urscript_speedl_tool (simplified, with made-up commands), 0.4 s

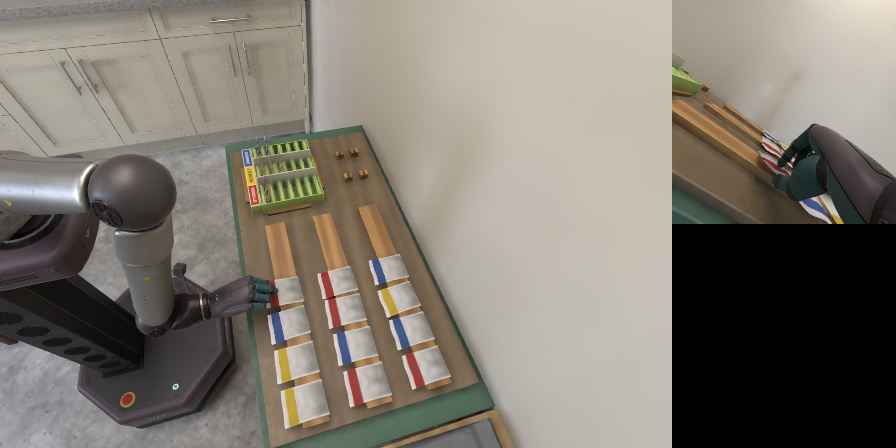R -130 756 319, 66 72 21, 68 -70 21, 2, tips 15 34 124, 16 58 126, 6 44 74, -10 40 66, -21 39 59. Base. Camera 808, 3 82 57, 100 -3 0

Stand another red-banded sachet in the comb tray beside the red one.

speedl(in_tool([0.001, 0.028, -0.019, 0.03, -0.01, -0.01]), a=5)
rq_move(254)
set_thumb([0.003, 0.020, -0.010])
set_index([0.001, -0.015, -0.009])
set_middle([0.000, 0.000, -0.008])
set_ring([0.000, 0.000, -0.007])
set_little([0.002, 0.000, -0.009])
set_base([0.000, 0.000, 0.000])
